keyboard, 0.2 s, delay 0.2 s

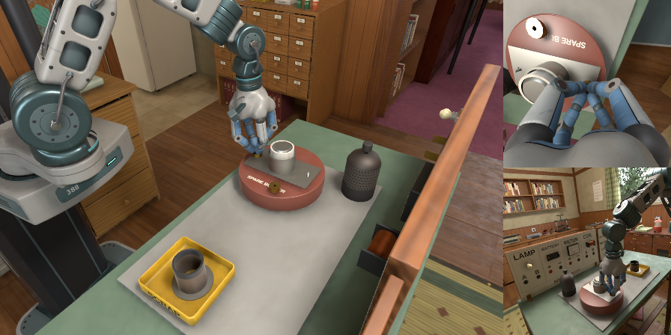R -2 481 691, 8 100 -5, -38 7 92, 8, tips 0 -14 158, 13 0 158, 0 13 158, -13 0 158. Camera 584, -2 63 78, 100 3 0

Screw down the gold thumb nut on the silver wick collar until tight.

> f10 q5 x1
